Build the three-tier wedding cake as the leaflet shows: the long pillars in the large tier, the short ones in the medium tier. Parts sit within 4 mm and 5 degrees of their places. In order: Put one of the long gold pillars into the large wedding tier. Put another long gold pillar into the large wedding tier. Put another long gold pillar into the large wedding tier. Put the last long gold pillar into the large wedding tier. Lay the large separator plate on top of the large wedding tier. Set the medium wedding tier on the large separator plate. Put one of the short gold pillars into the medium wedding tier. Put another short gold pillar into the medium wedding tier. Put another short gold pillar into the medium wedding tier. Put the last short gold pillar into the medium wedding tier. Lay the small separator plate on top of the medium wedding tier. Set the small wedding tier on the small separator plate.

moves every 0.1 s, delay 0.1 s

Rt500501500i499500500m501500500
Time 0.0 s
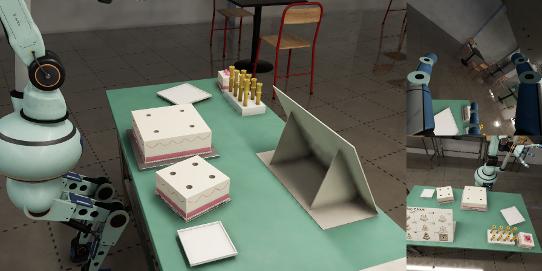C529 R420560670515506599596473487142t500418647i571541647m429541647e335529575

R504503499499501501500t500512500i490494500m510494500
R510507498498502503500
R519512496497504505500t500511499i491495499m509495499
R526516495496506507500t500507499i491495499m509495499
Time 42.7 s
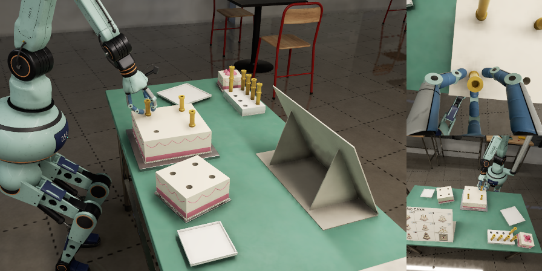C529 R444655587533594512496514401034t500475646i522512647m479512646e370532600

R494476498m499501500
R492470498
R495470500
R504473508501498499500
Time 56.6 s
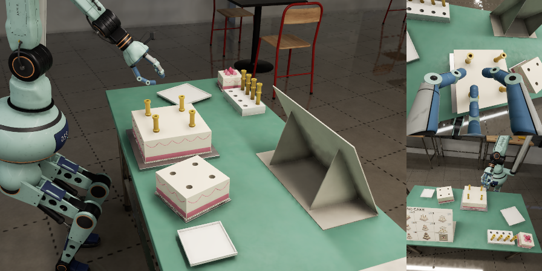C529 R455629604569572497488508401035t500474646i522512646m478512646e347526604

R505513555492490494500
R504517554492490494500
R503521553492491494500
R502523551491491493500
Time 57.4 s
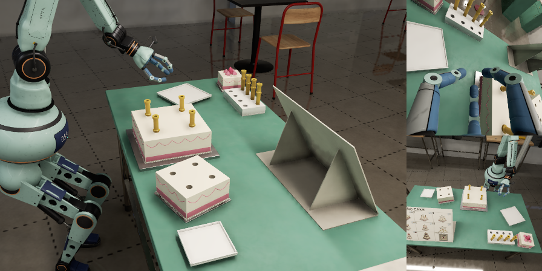C529 R458645646581559499512482402035t500474646i522512646m478512646e376535618

R495526548493491492500
R494526548493491492500
R494527549493491492500
R494527548493491491500
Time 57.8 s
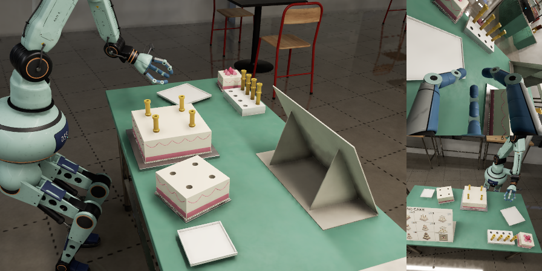C529 R456657670588548504522468408035t500474646i522512646m478512646e387547638

R494526546494491491500
R494524543494491492500
R495518532496493494500
R497511519498495496500
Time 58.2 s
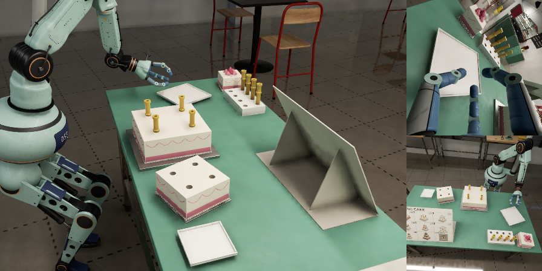C529 R454666686591539510528458414035t500474646i522512646m478512646e391561654

R498505509
hold
R500500500
hold
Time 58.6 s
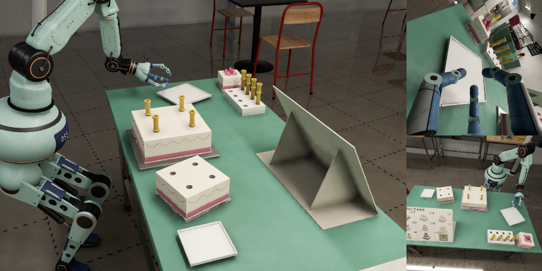C529 R453668690592537512529456415035t500474646i522512646m478512646e391563656

hold
hold
Rt500487500i511507500m489507500
Rt500475500i521513500m479513500
Rt500466500i530518500m470518500
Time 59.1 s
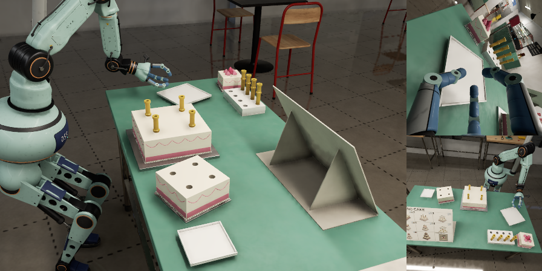C529 R453668690592537512529456415046t500468646i527515646m473515647e392563656

Rt500469500i530518500m470518500
hold
Rt500488500i511506499m489506499
Rt500495500
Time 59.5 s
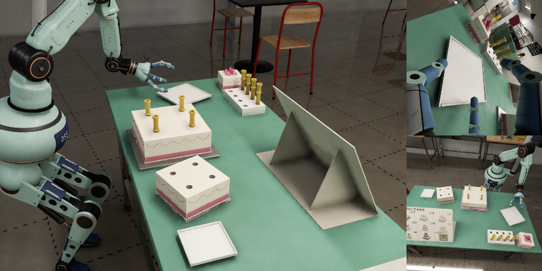C529 R453668690592537512529456415119t500433647i558534647m442534647e392563656

hold
hold
hold
hold
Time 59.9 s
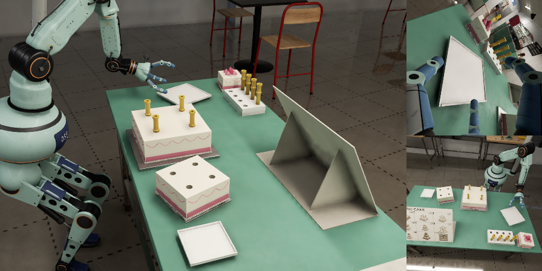C529 R453668690592537512529456415124t500430647i560535646m440535647e392563656

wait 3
Ri486492502
Ri484491502
Ri486492502
Ri484491500
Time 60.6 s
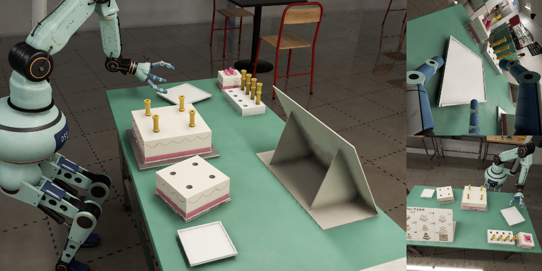C529 R453668690592537512529456415113t500430647i546527648m440535647e392563656

Ri484491499
Ri484491498
Ri485491497
Ri485491496
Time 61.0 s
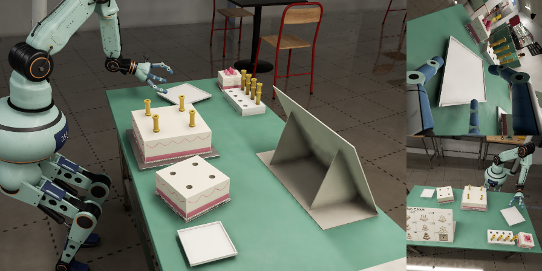C529 R453668690592537512529456415098t500430647i527516646m440535647e392563656

Ri485491495
Ri486492494
Ri486492493
Ri487492492
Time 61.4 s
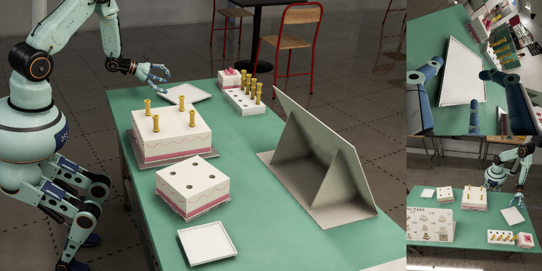C529 R453668690592537512529456415087t500429647i512507640m440535647e392563656

R501500499i487493491
R503502496i488493490
R504505493i489494490
R505510493i489494489
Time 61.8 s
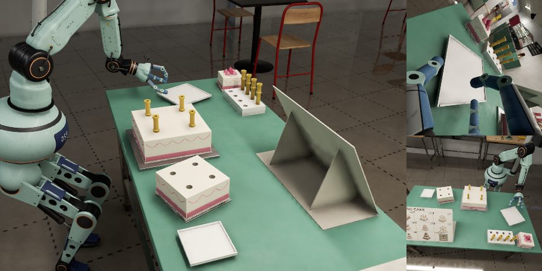C529 R454669688592537512529456415081t500429647i496498628m440535647e393563656

R505513494i490494488
R502512496500501501500i491495488
R499510498i492495487
R498508499499501500500i493496487
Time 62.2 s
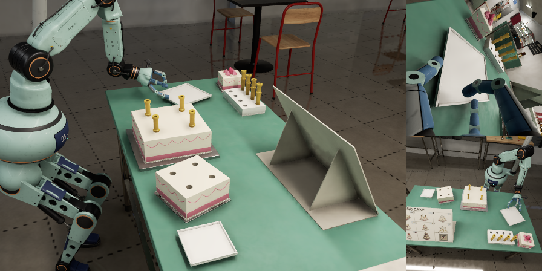C529 R455674687592538512529456415087t500430647i486492615m443536647e395567657

R499509498i495497489
R499509498i497498491
R499509499501501500500i499499493
R501506500501504500500i500500494
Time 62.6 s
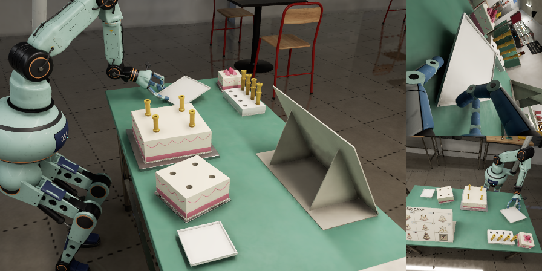C529 R455677686592537510527455415090t500430647i481489603m445537647e396570659

R504503501500508500500i500500494
R506502501500510500500i501501494
R506502500501511501500
R506502500501511501500
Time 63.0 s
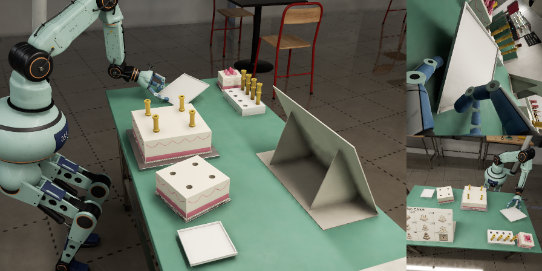C529 R457677686593538497516455412089t500430647i482490596m446537647e395571662

R506502500501512500500i500500499
R506501499501512500500
R506501500500511500500
R505498501497508502500
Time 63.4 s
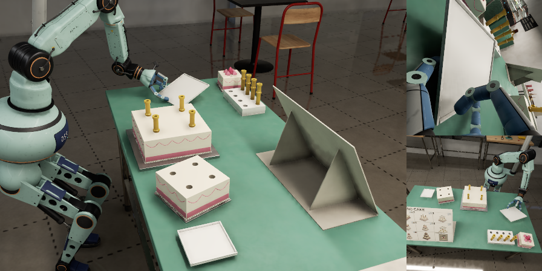C529 R459677685591538481501454411088t500430647i482490595m446536647e394574664

R503495503493504504500
R502493504491502506500
R502492504490501506500t500501500
R502492504490501505500t500502500m498499500
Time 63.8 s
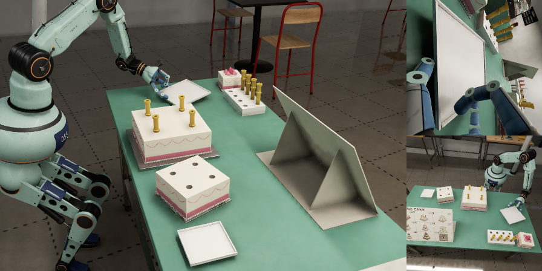C529 R460675686587541473501443418091t500429647i482490595m442535647e393573665

R501493503492502505500m499499500
R500495503495506505500t500501500m499500500
R498497502499511503500t500499500
R496499502501513502500t500499500
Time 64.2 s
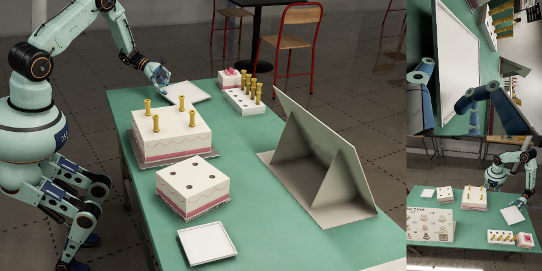C529 R460673687581544462498437423091t500430646i482490595m440535647e392573666

R496500502502513503500
R496500502501513503500
R496500501502513502500t500501500
R497502497509508500500
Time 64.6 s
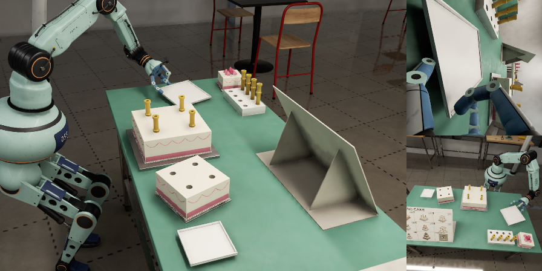C529 R457673687570549448484440422091t500429646i482490595m440535647e391577668

R499502494515503498500
R499502492518501497500
R499503493518500496500
R498504495514500496500
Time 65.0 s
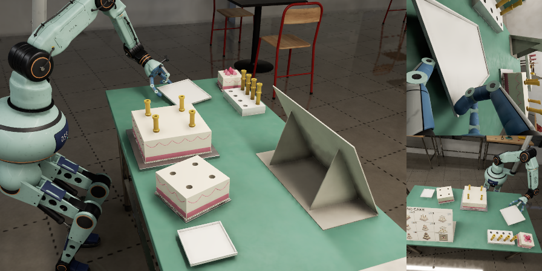C529 R457674685572557459481459411091t500430646i482490595m440535647e392570663

R499504496510499496500
R502503497506494497500
R505502497503490499500
R507500497502488499500
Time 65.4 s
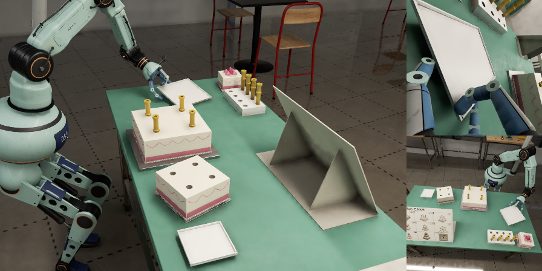C529 R458676684577557471487469406091t500430646i482490595m440535647e392567660

R507500497502487499500
R506500497501487496500
R505499498500487493500
R505499499500486491500
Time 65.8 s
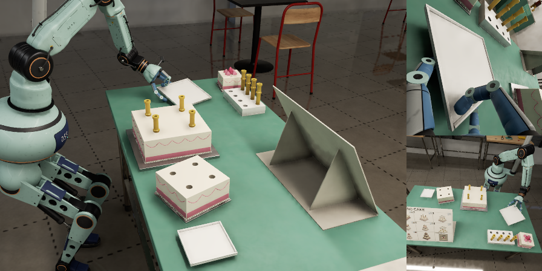C529 R461675683584552487503471404091t500430646i482490595m440535647e394565656

R505499499500487491500
R503499500500492494500
hold
hold
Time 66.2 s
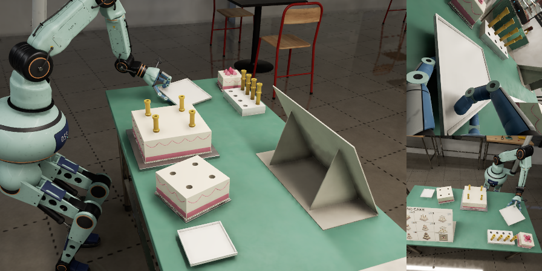C529 R462675683589545497512470406091t500430646i482490595m440535647e396566655

hold
R500497502495499498500
R499494505491499496500
R499493507490499495500
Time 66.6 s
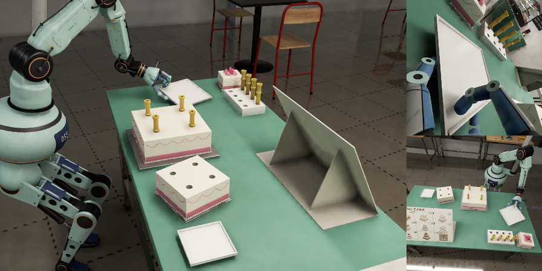C529 R462673684591542495512463408091t500430646i482490595m439535647e395567657

R498492506490499495500
R497486504493499492500
R496480501497500488500
R496480501499500488500
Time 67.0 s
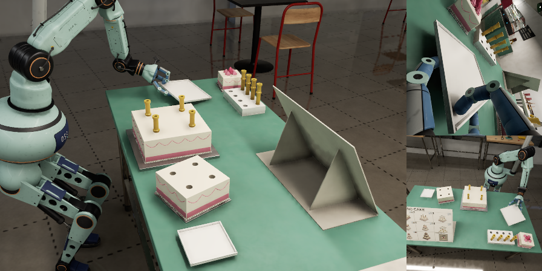C529 R461667686595530492508453412092t500430646i483490595m438534647e394568660

R497482501499500491500
R498483500499500492500i499499500
R498483500500500491500
R497483500500500491500
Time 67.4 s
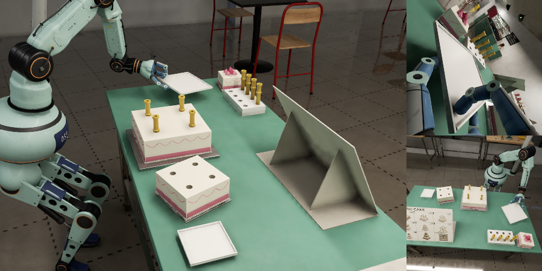C529 R460659686598518492502451413092t500429646i482490595m438534647e392568661

R497484501499500492500i498499500
R499490501
R500497500500501498500
hold
